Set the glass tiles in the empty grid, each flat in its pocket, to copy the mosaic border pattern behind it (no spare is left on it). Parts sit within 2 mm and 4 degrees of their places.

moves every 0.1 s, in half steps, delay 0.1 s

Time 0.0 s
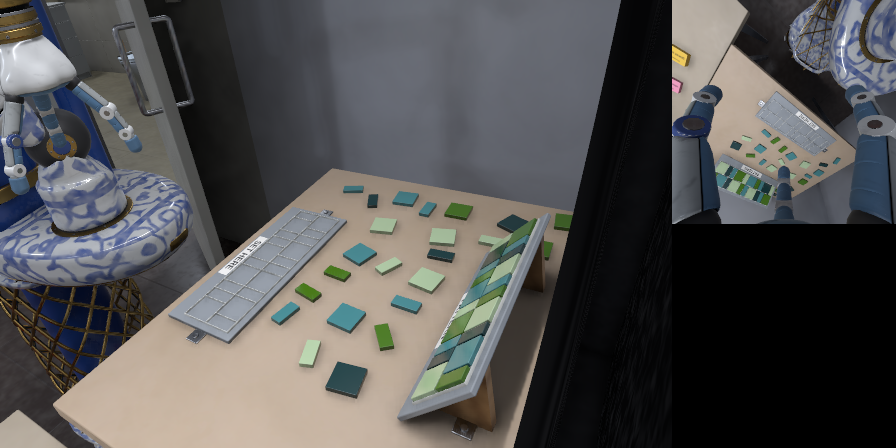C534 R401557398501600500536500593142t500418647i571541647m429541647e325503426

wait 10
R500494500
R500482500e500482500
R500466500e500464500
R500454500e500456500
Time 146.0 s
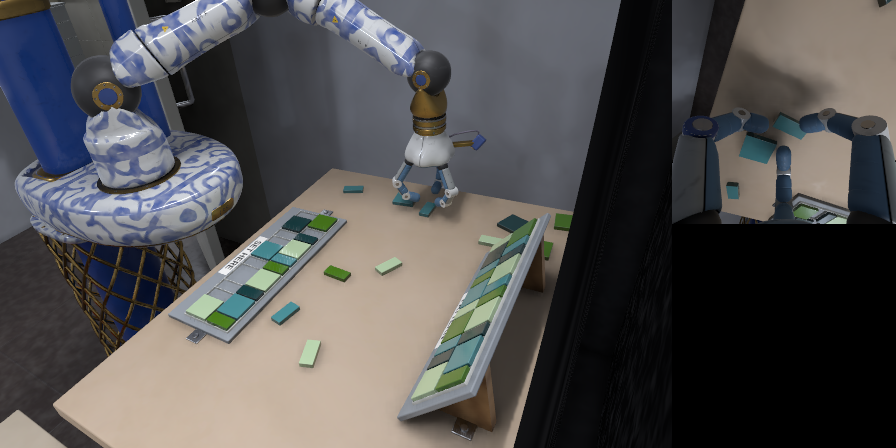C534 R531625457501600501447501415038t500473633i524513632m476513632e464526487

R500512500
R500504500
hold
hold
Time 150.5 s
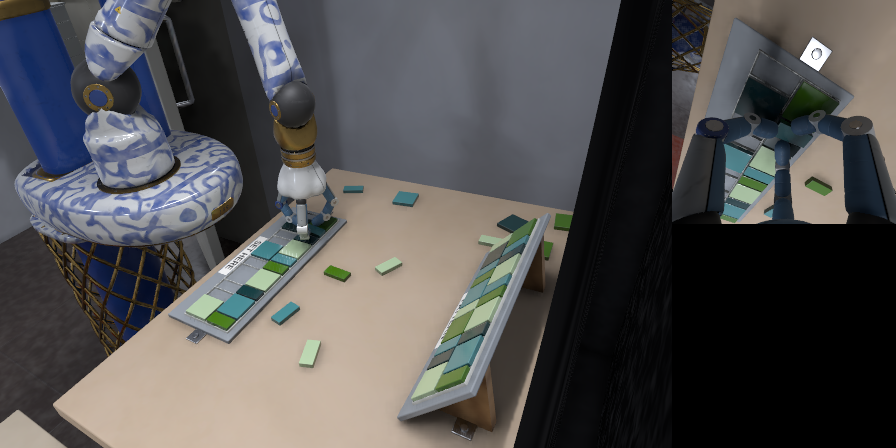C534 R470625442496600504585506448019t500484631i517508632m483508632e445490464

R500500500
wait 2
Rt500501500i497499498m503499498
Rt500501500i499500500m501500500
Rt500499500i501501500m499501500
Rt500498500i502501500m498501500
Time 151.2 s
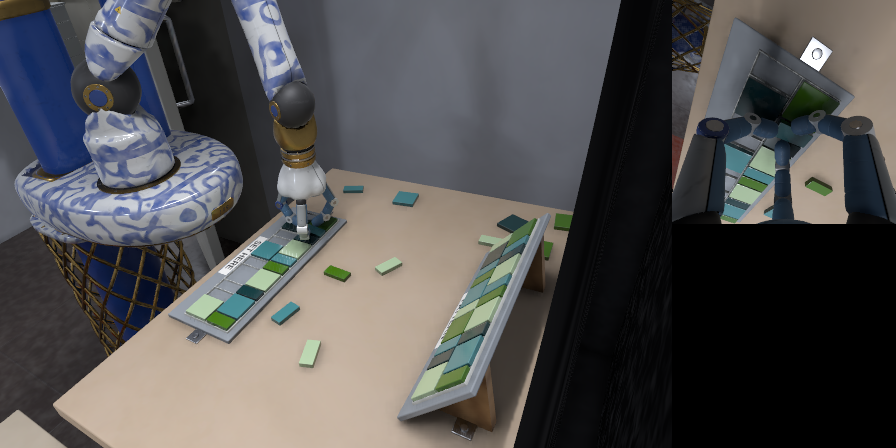C534 R470625442496600504585506448019t500484631i517508632m483508633e445490464

Rt500496500i503502500m497502500
Rt500494501i504503500m496503500
Rt500495501
Rt500496501i501502500m499502500
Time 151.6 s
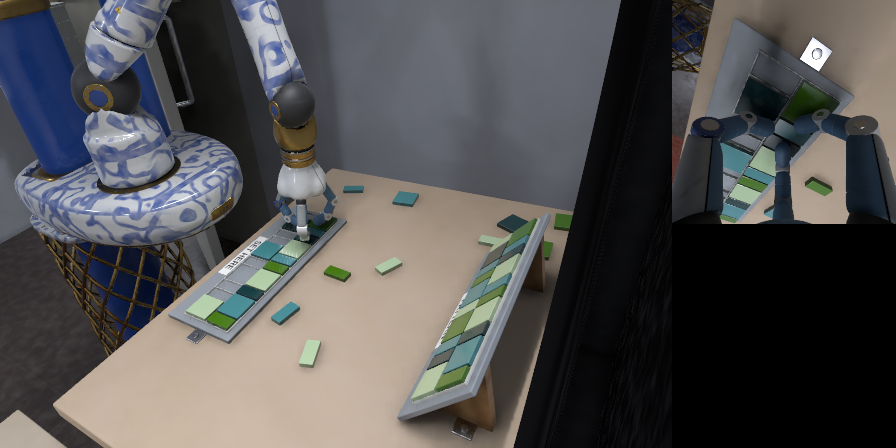C534 R470625442496600504585506448028t500479632i520510632m480510632e445490464

hold
Ri500501500m500501500
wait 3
R501490498t500497500i502502500m497502500
R505478493
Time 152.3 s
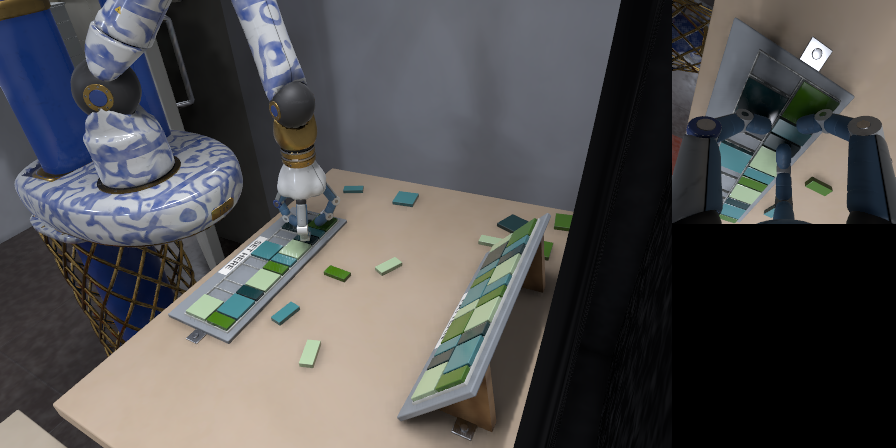C534 R470625442496600504585506448032t500476632i521512632m479512633e445490464

R510472478500502500500e487490505
R516470460499504497500e489494498
R526476438498504496500i501500500e500500483
R531484419498506496500
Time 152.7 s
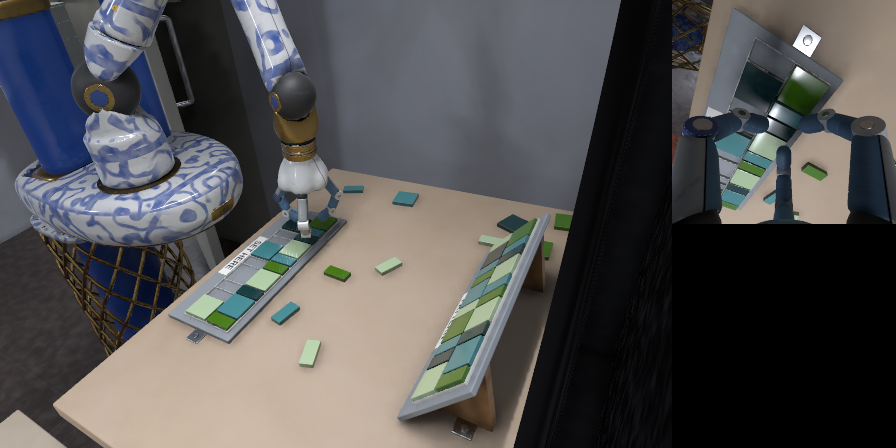C534 R472620437497600504584505447038t500473632i523514633m476513633e442489464

R533496413497506498500
R530506418495506497500
R524516434
R517522451498504496500
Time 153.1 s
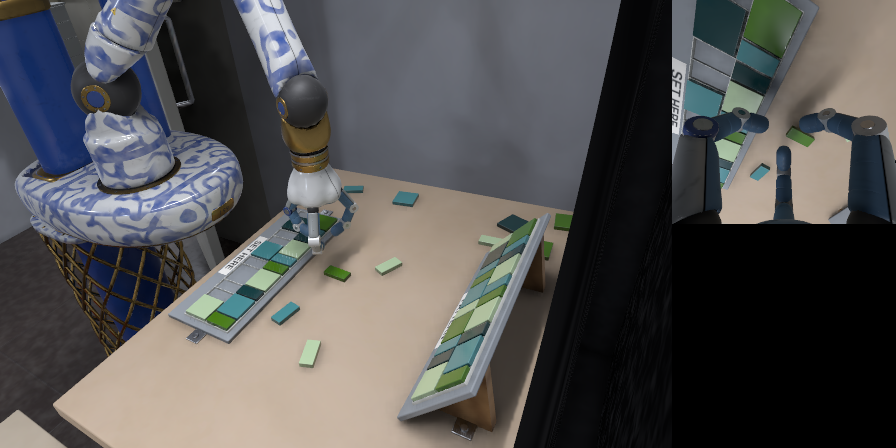C534 R479618420499600502582502443038t500473632i523513633m476514633e446492456

R510522471
R506518487
R502510497
R501504498
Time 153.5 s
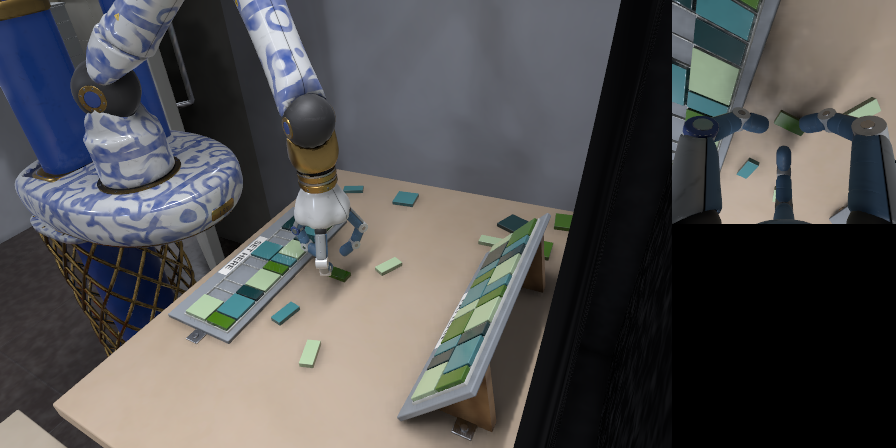C534 R482623412501600502581500442038t500473632i523513633m476514633e450497451

hold
hold
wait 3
R498510499
R498520499
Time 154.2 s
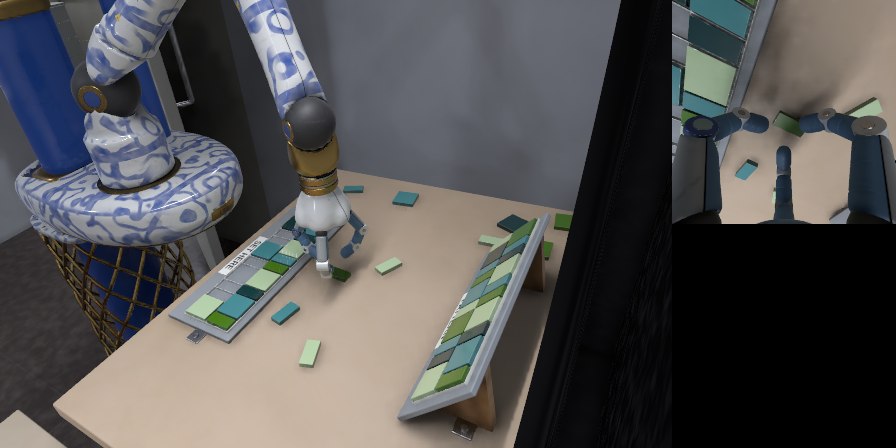C534 R482623412501600501581500442038t500473632i523513633m476514633e450497451

R500522500
R500520500
R500512500
hold
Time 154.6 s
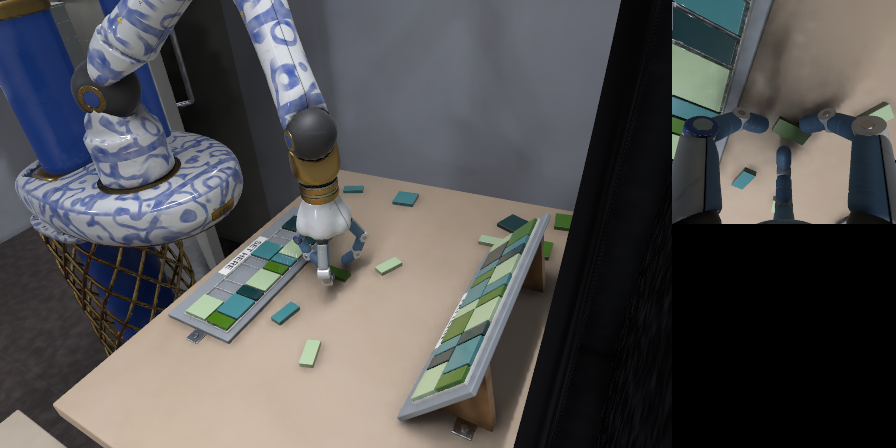C534 R482628412501600501581500442038t500473632i523513633m476514633e452499449

hold
hold
Rt500506500i495497500m505497500
Rt500511500i490495500m510495500
R501500498t500511500i490494500m511494500
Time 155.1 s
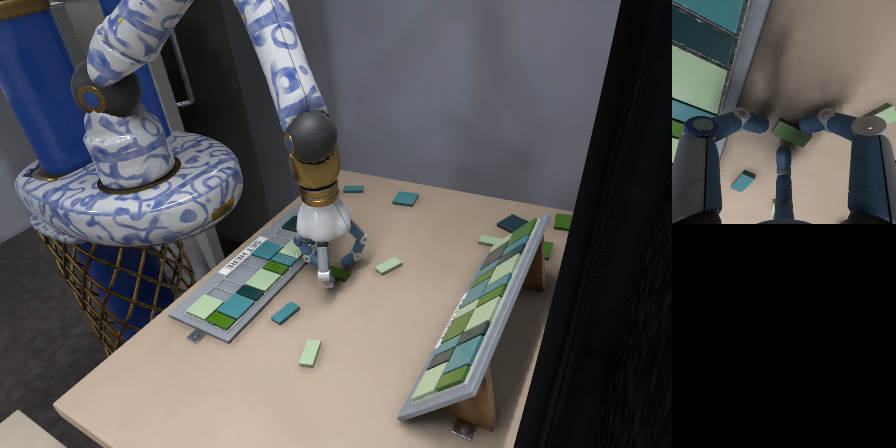C534 R482628412501600501581500442036t500475632i523513633m477513633e453500449

Rt500509500i491495500m509495500
Rt500498500i498499499m501499499
Rt500497499i495498496m504498496
Rt500499497i493497494m507497494
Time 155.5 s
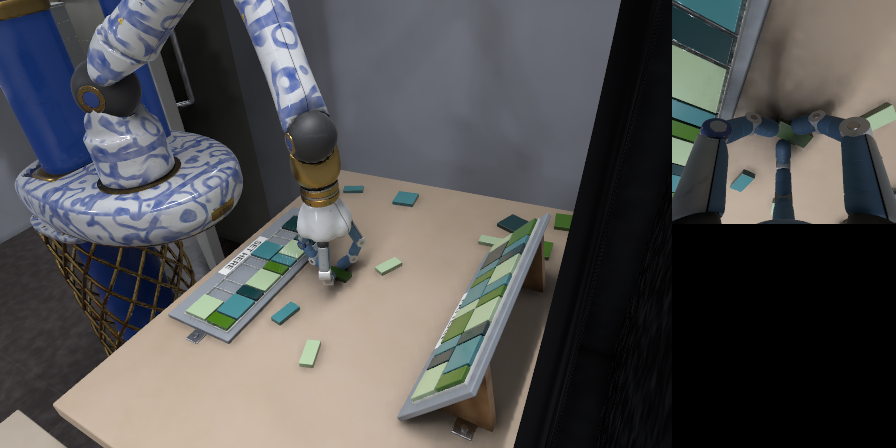C534 R482628412501600501581500442019t500484633i517508635m483508635e453500449

Rt500501498
hold
hold
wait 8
R498490503
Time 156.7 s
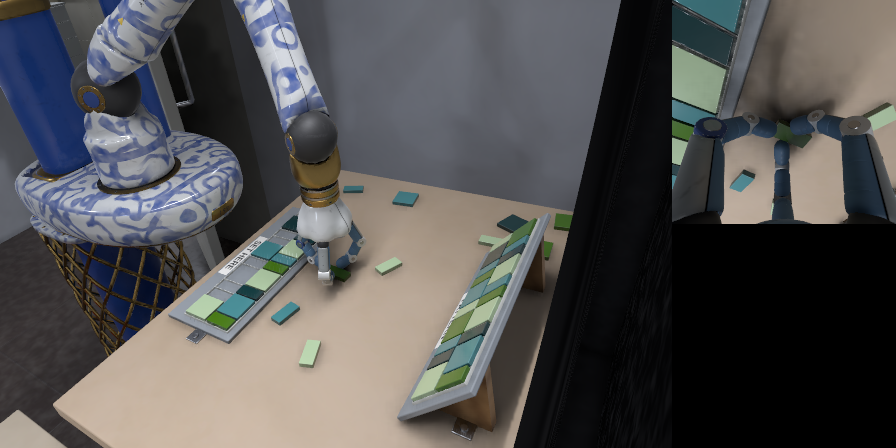C534 R482628412501600501581500442020t500483631i516507633m483507633e453500449

R493478507
R479470520501498503500
R463470535502496504500
R445474552504496505500e466462532
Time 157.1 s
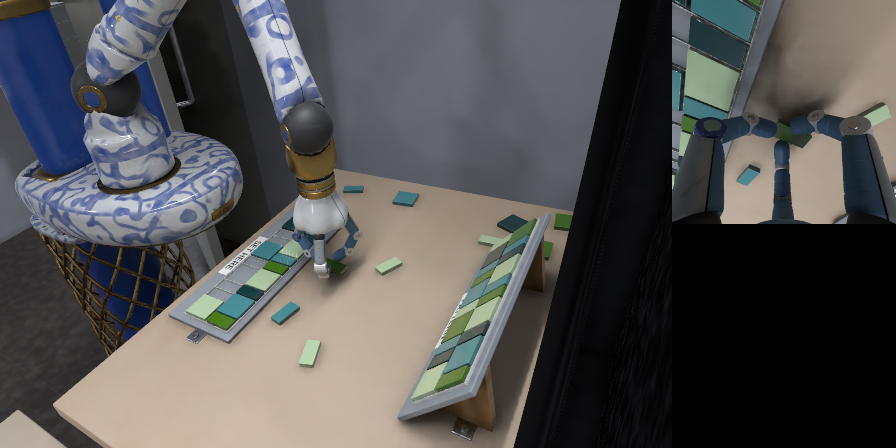C534 R480624414500600502582501442020t500483631i516507633m483507633e450496451

R431478564504496505500
R428488569504496508500
R429496568504494508500
R440502556504496508500
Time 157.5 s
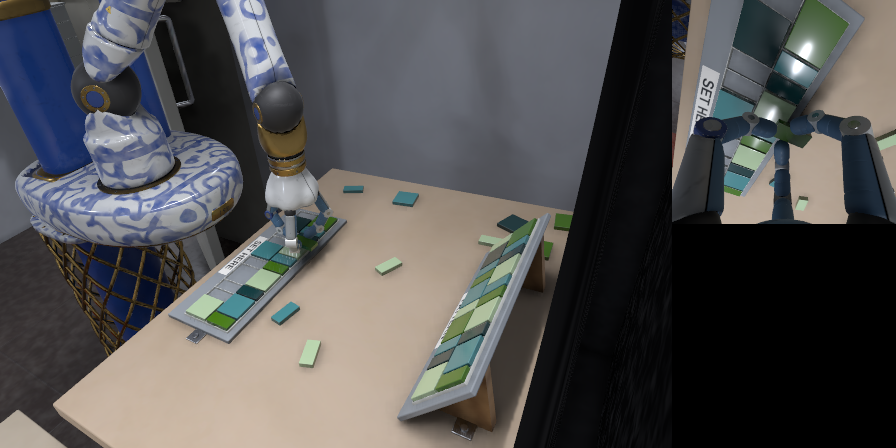C534 R466620427497600504583505445020t500483631i516507633m483507633e442488457

R450506544504496505500
R467508531
R480508518
R492508509501500503500
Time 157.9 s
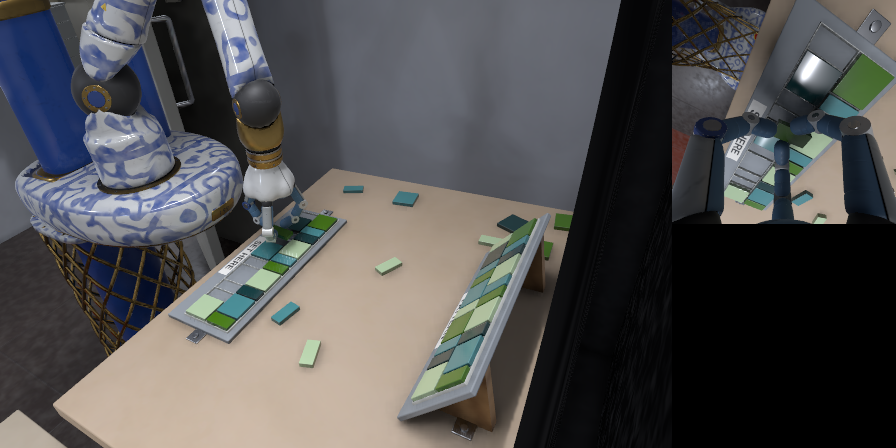C534 R456621437494600506585508448020t500483631i516507633m483507633e438485459

R498504503
R500502500502500501500
hold
R500500500
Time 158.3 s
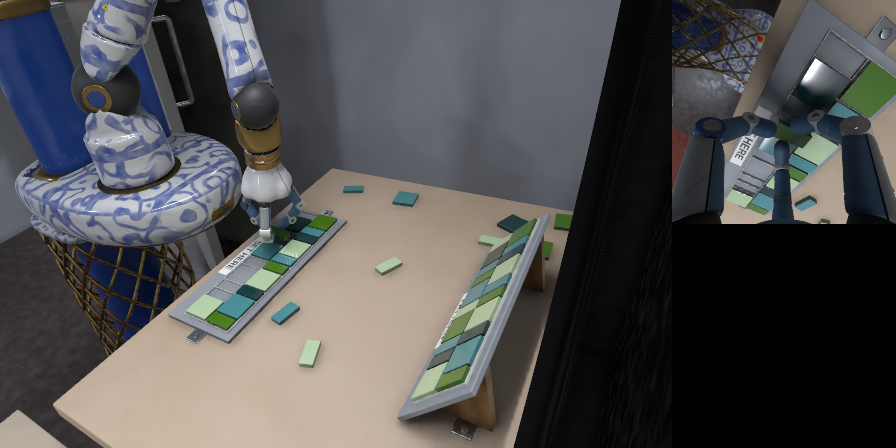C534 R454622438493600506585510448020t500483631i516507633m483507633e438485459

hold
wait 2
R500504500501500503500
R501508498499500504500
R503512499
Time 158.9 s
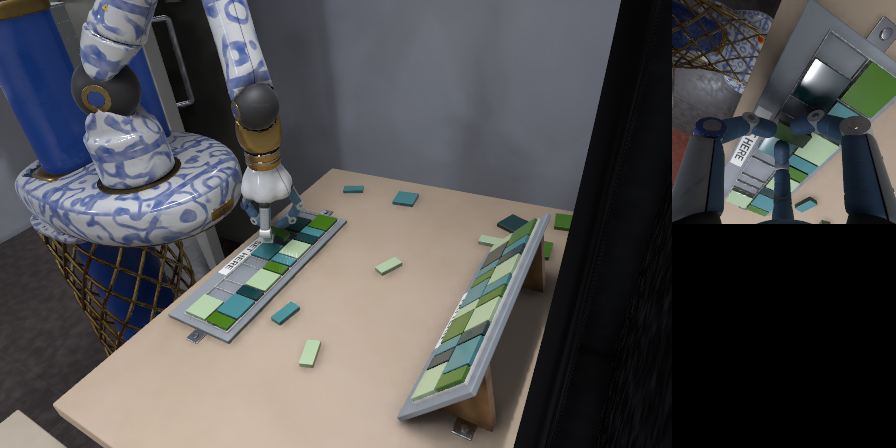C534 R454623438492599507585510448020t500483631i516507633m483507633e439486459

R500512500
R500508500
R500504500
hold
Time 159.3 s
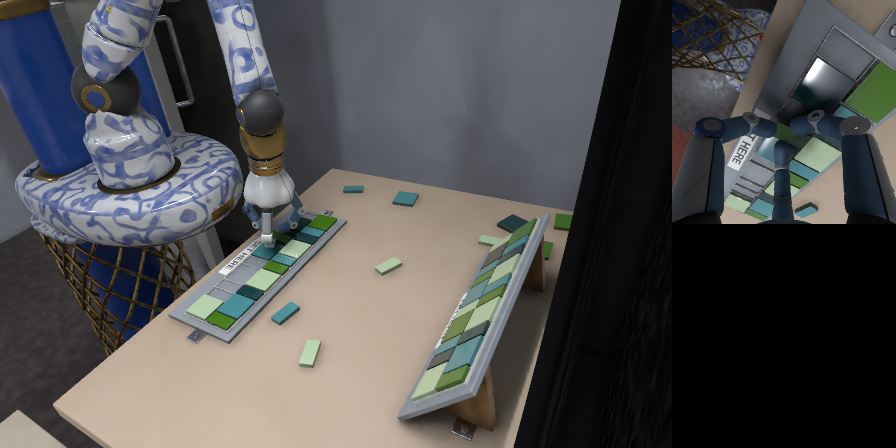C534 R454625438491599506584511448020t500483631i516507633m483507633e441488459

hold
hold
hold
R498500499500502500500
hold
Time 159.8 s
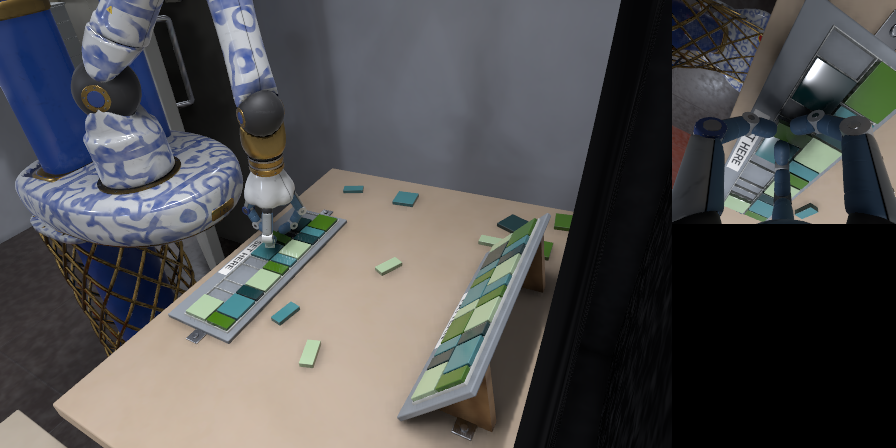C534 R454625438491599506584511447020t500483631i516507633m483507633e442488459

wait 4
Ri497499498m504499498
Ri499500500m501500500
Rt500499500i501501500m499501500
Rt500498500i502501500m498501500
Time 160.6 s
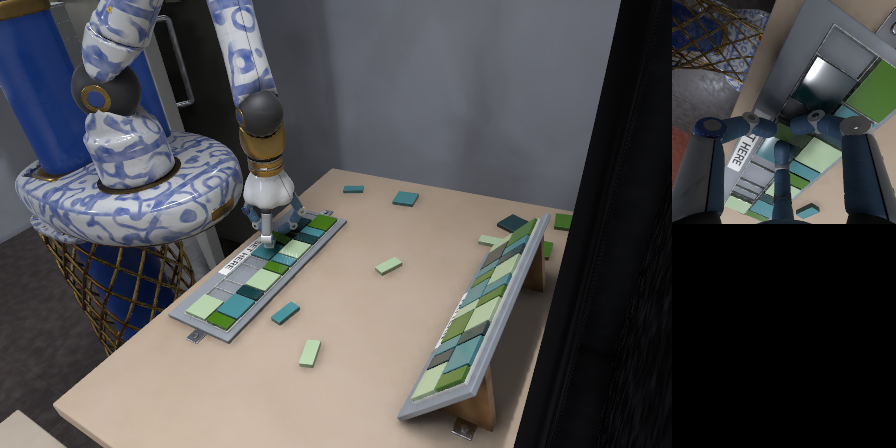C534 R454625438491599506584511447020t500483631i517507633m483507633e442488459

Rt500497500i503502500m497501500
Rt500495501i504504500m496503500
Rm497503500
Rt500497501i502503500m499503500
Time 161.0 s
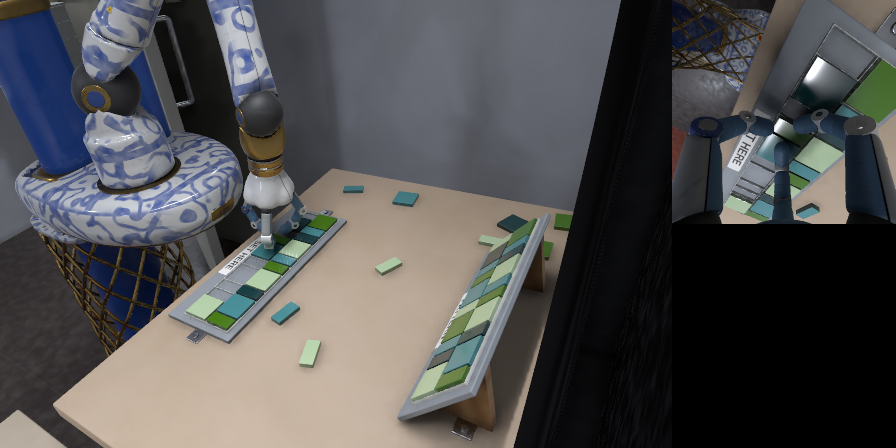C534 R454625438491599506584511447028t500478631i520510633m480509633e442488459

hold
Rt500499501i500501500
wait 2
R507488505500498500500t500497500i503502500m497502500
R513476514
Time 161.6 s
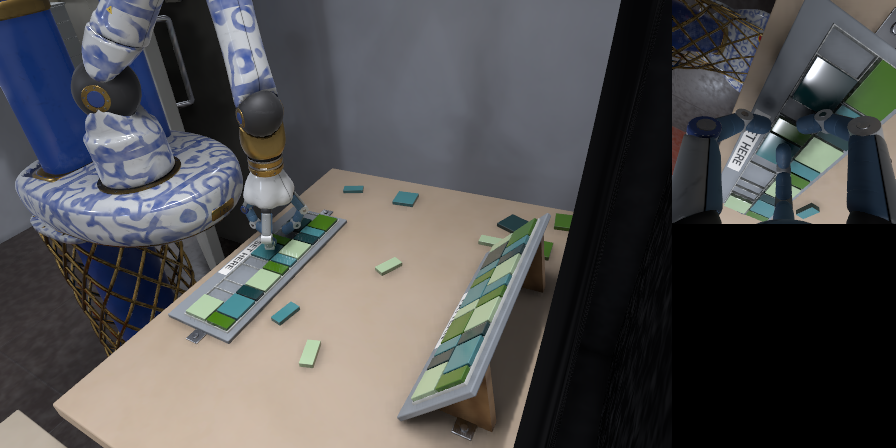C534 R454625438491599506584511447032t500476633i521512633m479511633e442488459

R524472531499494497500
R539474549501488496500
R557478569499482494500e485494553
R569484587499478494500e491502562
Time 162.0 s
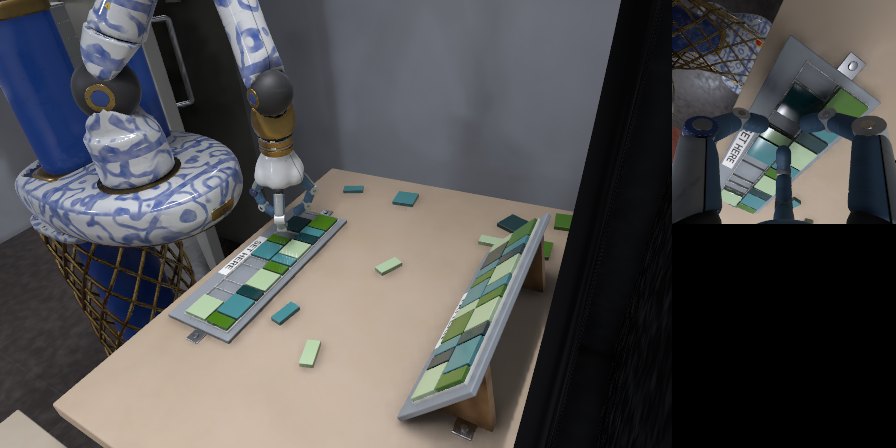C534 R461619446492600506588509453038t500473633i524514633m476513633e437485465

R580490599498474492500e498510562
R582498603498474492500
R578504598498476492500
R572510589498478492500
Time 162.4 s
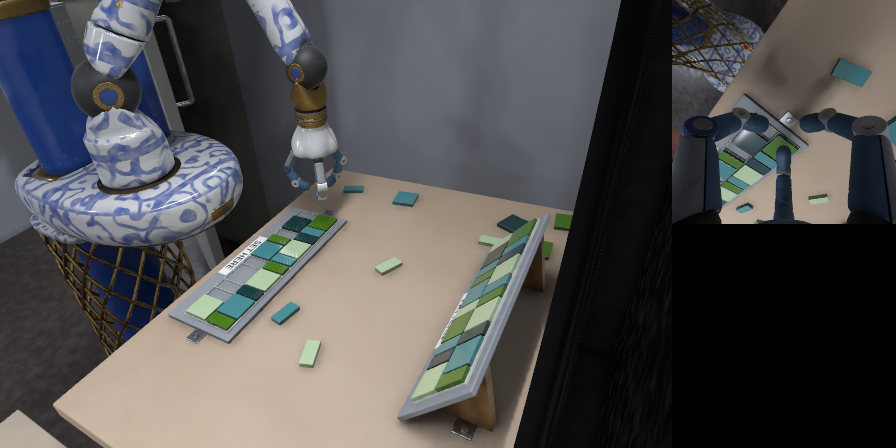C534 R478618467496600503595504470038t500473633i524514633m476513633e437487479

R561516574500480493500
R547520559501484496500
R529520535501490496500
R516518519
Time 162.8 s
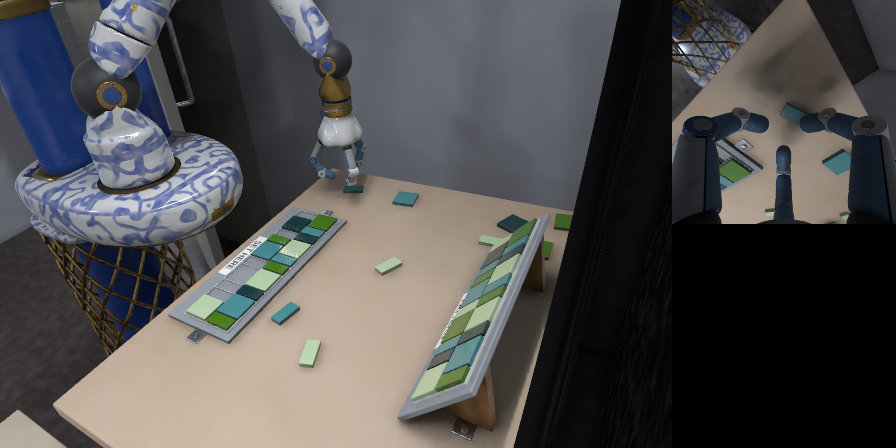C534 R490621482499600501598501482038t500473633i524514633m476513633e441493487

R507512505
R502506501
hold
hold
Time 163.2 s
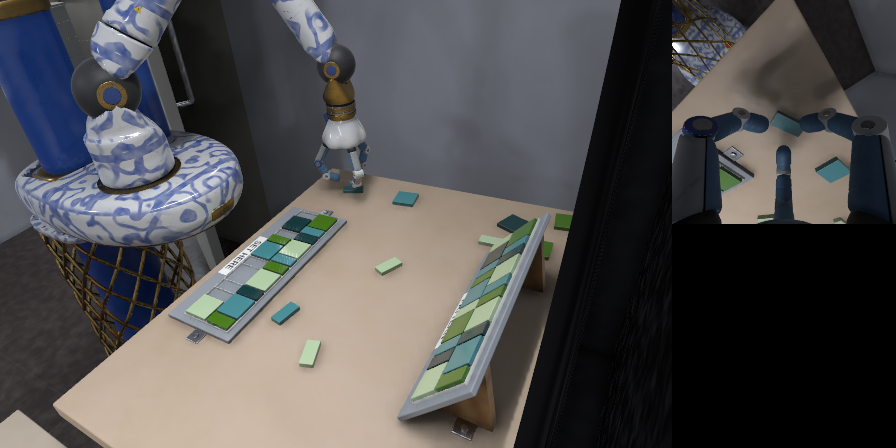C534 R491623483501600502599500483038t500473633i524514633m476513633e443495489

R500500500
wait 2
R498510499500498500500
R498518496
R499522497
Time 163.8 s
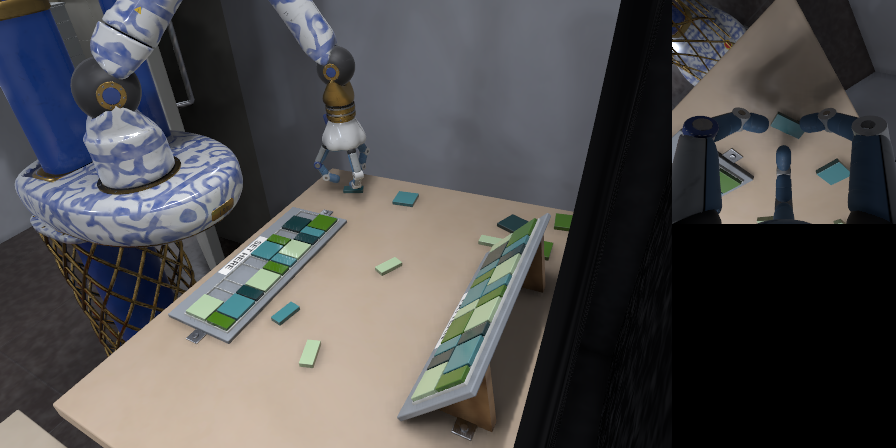C534 R491625483501600502599500484038t500473633i524514633m476513633e443496488

R498522499
R500514500
hold
hold
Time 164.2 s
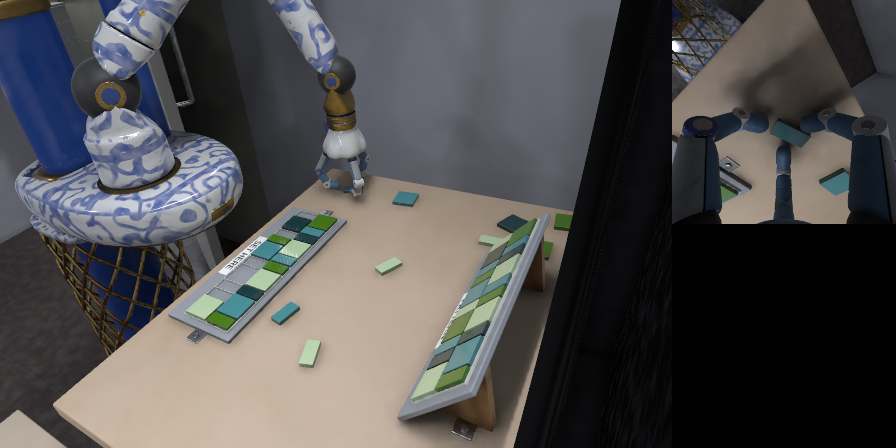C534 R491628483501600502599500484038t500473633i524514633m476513633e446498488

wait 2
R498500499t500504500i497498500m503499500
Rt500510500i492496500m508496500
R498500499t500513500i489494500m511494500
Rt500510500i489494500m511494500
Rt500498499i498498498m503499498
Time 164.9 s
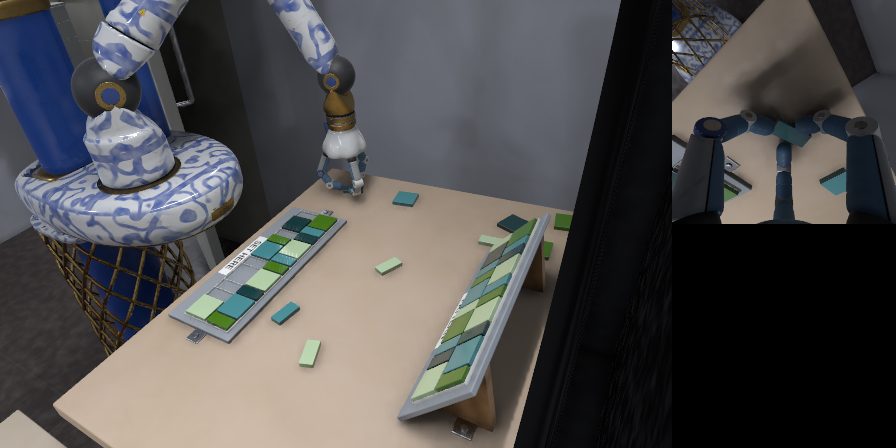C534 R491628483501600502599500484023t500482633i518510633m483510633e446498488

Rt500498498i495498495m505498495
Rt500500497i494498494m506497494
hold
hold
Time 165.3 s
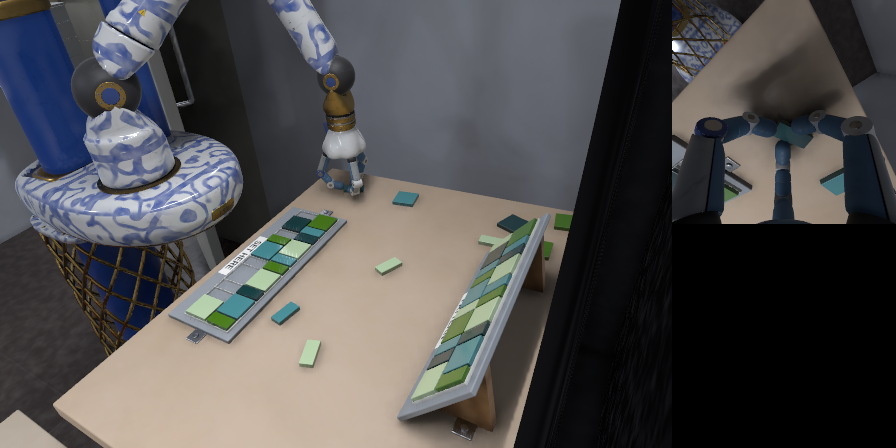C534 R491628483501600502599500484020t500483631i517508632m483508633e446498488

hold
hold
R498490496
R492482490500502500500
R480476476502508501500
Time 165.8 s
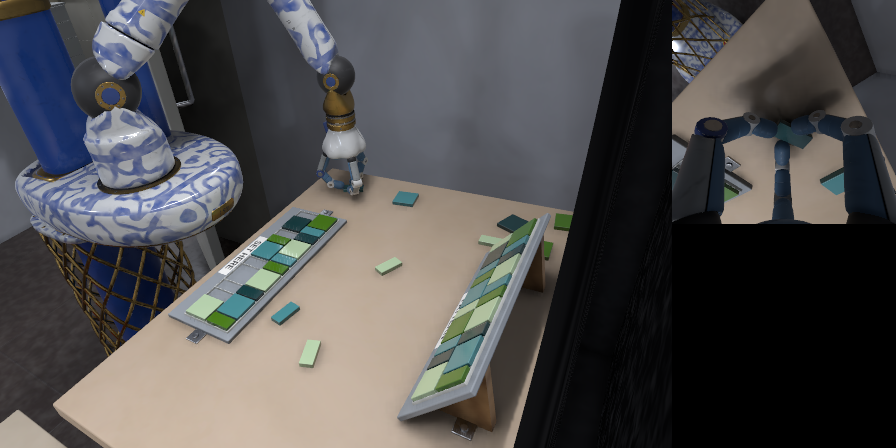C534 R490628483501600502599500484020t500483631i517508632m483507633e445497488

R466474462501512503500
R450476442501516506500
R437480425503520507500
R429486412503524507500
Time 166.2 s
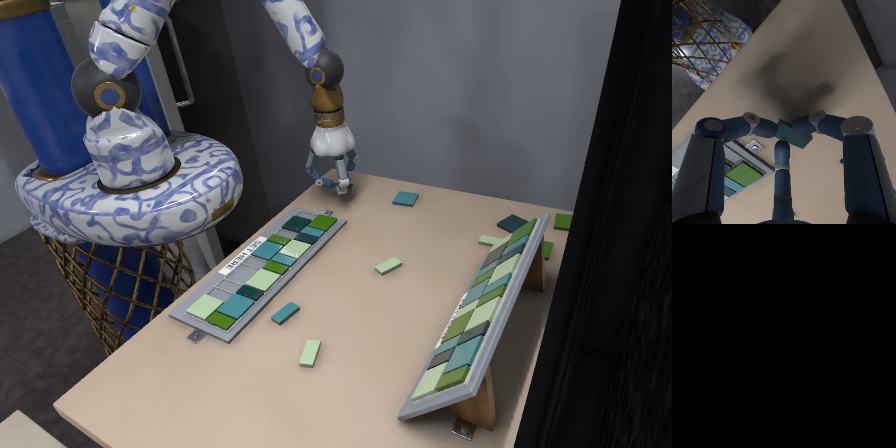C534 R483622474499600503597501476020t500483631i517508632m483507633e441491482

R423490408503526507500
R426496413500524507500
R435502421500522507500m507499496e496492461
R445506435500518507500e501498467
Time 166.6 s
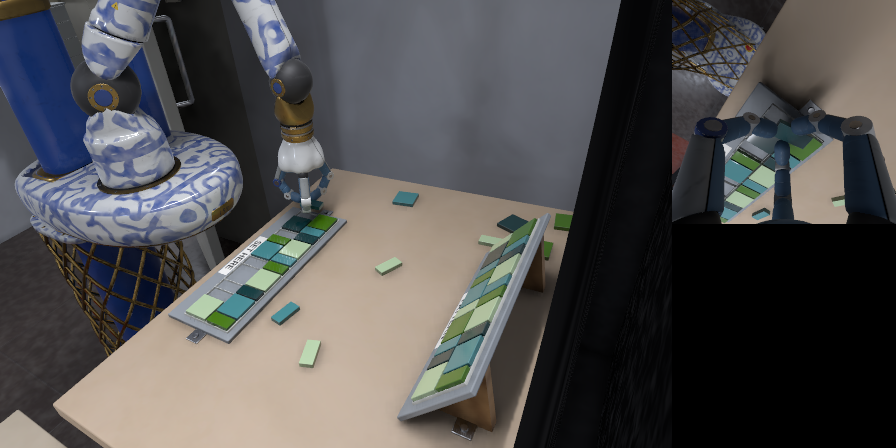C534 R468620455496600505591506459020t500483631i517508632m483507633e438486470

R458506449499514504500e503500471
R472508466501510503500
R483508479
R492506490499502502500
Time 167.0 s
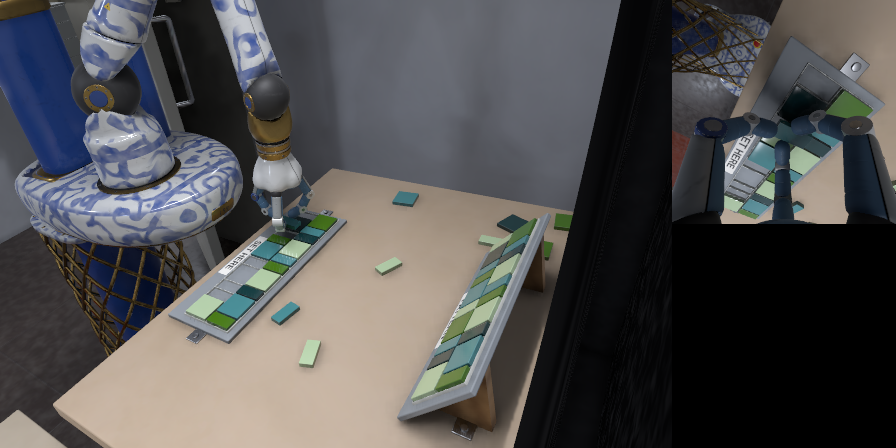C534 R458622444494600507586509449020t500483631i517508632m483507633e438485462

R497504498
R499502502499500502500
hold
R500500500
